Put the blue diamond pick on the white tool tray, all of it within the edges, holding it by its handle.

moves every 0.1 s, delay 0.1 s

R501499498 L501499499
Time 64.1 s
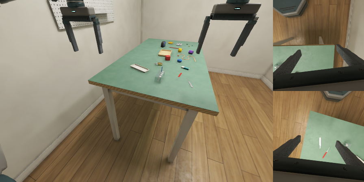C537 R586541372500600500403500525128e605494291 L439543387500600500403500525128e391498320

L503499499500499499500
L506500498499496498492
R500499499 L513502498499492496500
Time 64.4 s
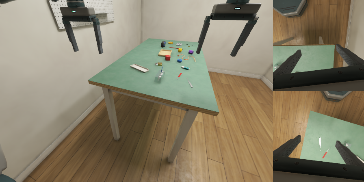C537 R586541372500600500403500525128e605494291 L440544387500600500403500525128e391498320

L520504498498487493491
L527505499497483491500
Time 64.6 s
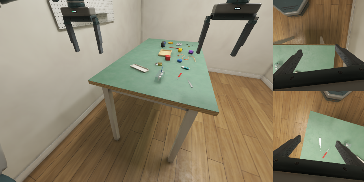C537 R586541372500600500403500525128e605494291 L441544386502600499402502521120e391498321

L531506499496480489493
L533506500496478488500
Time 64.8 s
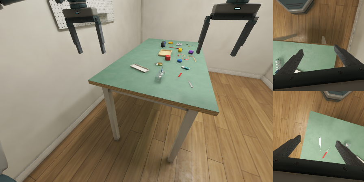C537 R586541372500600500403500525128e605494291 L445545386507600498401507512112e391499321

L534507500496478487494e502505505
L534507500496478487500
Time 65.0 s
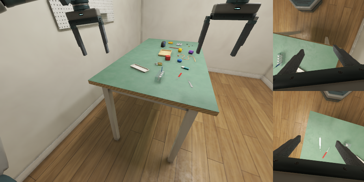C537 R586541372500600500403500525128e605494291 L450546387513599497401513500105e392500322

L534507500496478487493
L534506500496478487500
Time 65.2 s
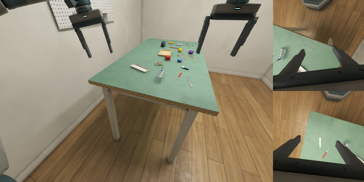C537 R586541372500600500403500525128e605494291 L456547387521598497403520487100e391500322

L534506500496478487493
L534506501496478487500
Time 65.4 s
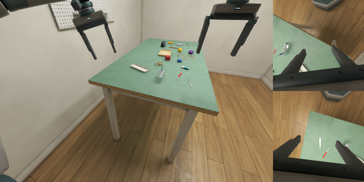C537 R586541372500600500403500525128e605493291 L461549387528596498407527474093e391501323

L534506501496478487493e497504501
L534506502496478487500
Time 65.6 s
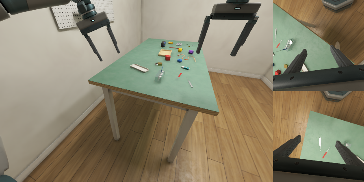C537 R586541372500600500403500525128e605493291 L467550387535594500413532462086e390503323

L533506502496478488493
L533506502496478488500
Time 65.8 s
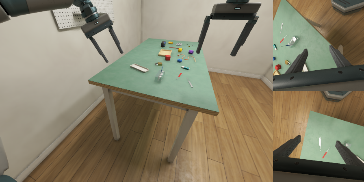C537 R586541372500600500403500525128e605494291 L472551388541591502421537451079e389503323

L532507503496478488493
L532506504496478487500
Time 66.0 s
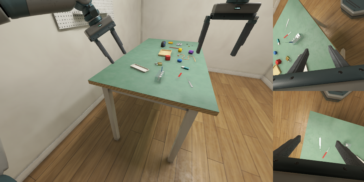C537 R586541372500600500403500525128e604494291 L478552389547588506431541440072e389503323

L532506504496478487493e499500500
L532506504496478487500e501497499
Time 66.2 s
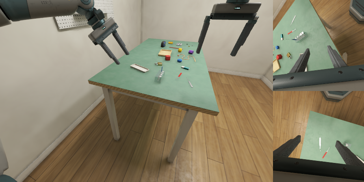C537 R586541372500600500403500525128e604494291 L483554389552585510442543431065e388504322

L532506504496478487493e502497500
R501500498 L532507504496477487500e503499502
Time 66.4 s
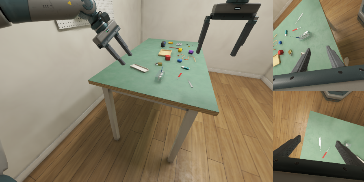C537 R586541372500600500403500525128e605493291 L487555390555582513451545425058e388503322

L531507504496478487494e504503505
L530507504496478488500e507502506
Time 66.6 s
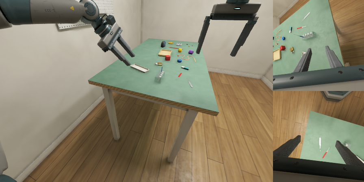C537 R586541372500600500403500525128e605494291 L493556391560578520468546417051e388503322

L530507505496478488493e509501507
L530507505496478488500e512500508
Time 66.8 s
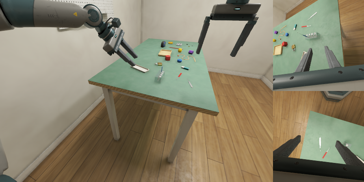C537 R586541372500600500403500525128e605494291 L498558392562574526482546413045e389503323

L530508506497478487493e516497508
L529508506497478487500e519495508
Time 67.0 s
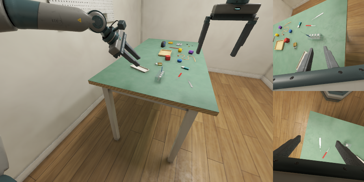C537 R586541372500600500403500525128e605494291 L503559393563571533496545411038e391503324

L529507506496478488500e523493509
L528507505496478488500e523499513
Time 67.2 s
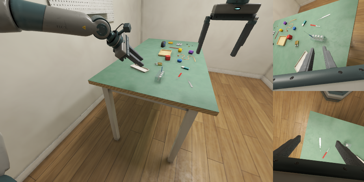C537 R586541372500600500403500525128e605494291 L508561395563567539511543410031e393502325

L527508505496479488500e521510519
L527508506496479487500e519520523
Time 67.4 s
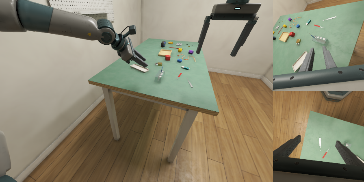C537 R586541372500600500403500525128e605494291 L513562396562564546524540411031e397501326

L526509508496478487500e522524526
L526509509496477487500e526525526
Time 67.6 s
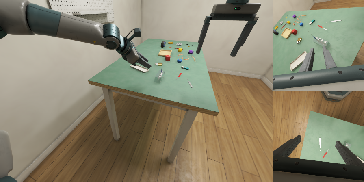C537 R586541372500600500403500525128e605494291 L517564397560561551537536414031e400503330

L526508510497477487500e530524526
L526509511497477487500e533524525
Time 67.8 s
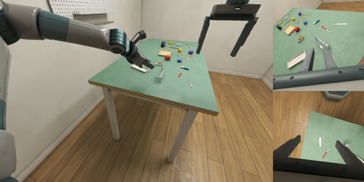C537 R586541372500600500403500525128e605494291 L521566398557558557550530419031e404507334

L525510511497477487500e536523524
L523512512496477487500e539524523
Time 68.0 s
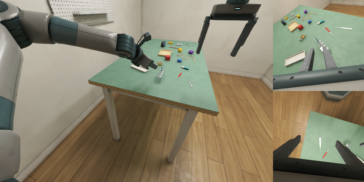C537 R586541372500600500403500525128e605494291 L525567400554556563562525426031e409510338

L522513512496478487500e540523521
L520513514497478487500e541522519
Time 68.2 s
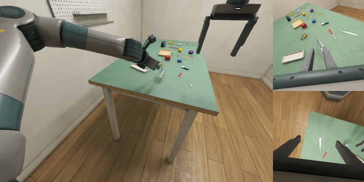C537 R586541372500600500403500525128e605493291 L529570402549554569573518434031e415514341

L518514514497479488500e540521516
L513513514497481489500e535519513
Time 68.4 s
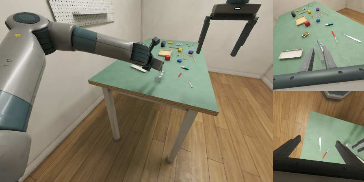C537 R586541372500600500403500525128e605493291 L533572405544552573582511443031e421517344

L509510511498486492500
L504506508499490495500
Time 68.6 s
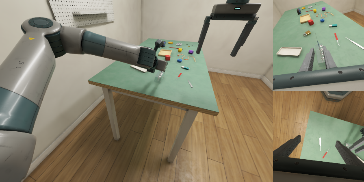C537 R586541372500600500403500525128e605494291 L535575407538551577588505453031e427520347

hold
L500501501
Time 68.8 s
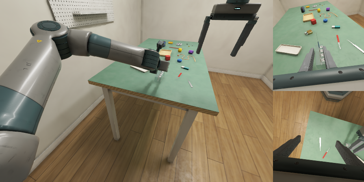C537 R586541372500600500403500525128e604493290 L536576409535550579591501459031e430522348

hold
hold
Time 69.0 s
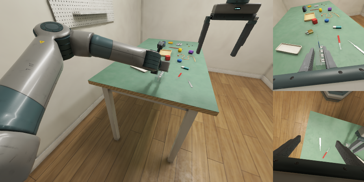C537 R586541372500600500403500525128e605493290 L536576410534550580592500461031e431522348

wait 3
L499498498
hold
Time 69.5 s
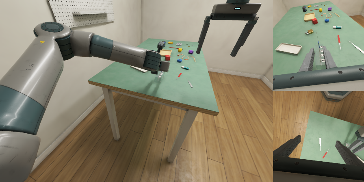C537 R586541372500600500403500525128e605494291 L537577410534550580592500461031e431522348

hold
hold
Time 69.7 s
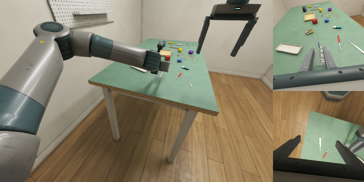C537 R586541372500600500403500525128e605494291 L536576409534550580592500461031e431522348

hold
L501500502
L503503506500501500500
L506508512
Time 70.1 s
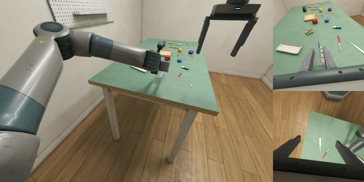C537 R586541372500600500403500525128e605494291 L536576410534550580592500461031e431522348

L509512517500502499500
L511514521500502499500
